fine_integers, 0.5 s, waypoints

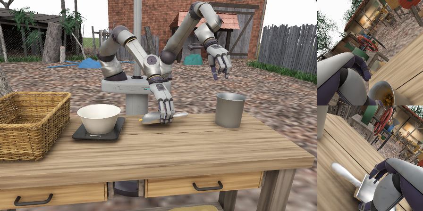R 678 147 787, 5 3 -100, 94 33 6, 59, tips 16 14 137, 26 89 138, 5 88 138, -15 90 134. L 636 388 966, 23 23 -94, -95 -14 -27, 48, tips 17 -6 136, 24 -62 111, 6 -79 138, -11 -36 113. Camera 1569 58 1139, -95 6 -32, 5 100 4
67780,14655,78737,17978,25414,787,5878,1637,1356,13659,2597,8943,13802,550,8824,13774,-1530,9012,13384,63562,38757,96648,-21510,17991,-426,4807,1686,-605,13590,2419,-6229,11082,550,-7895,13790,-1083,-3579,11284

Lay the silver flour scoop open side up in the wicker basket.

66670,14368,81950,17968,25421,762,4332,1739,3558,13363,2497,7443,13602,550,8289,13664,-1529,8598,13359,63562,38758,96649,-21509,17991,-426,4827,1739,-628,13591,2413,-6266,11066,550,-7902,13787,-1054,-3588,11283
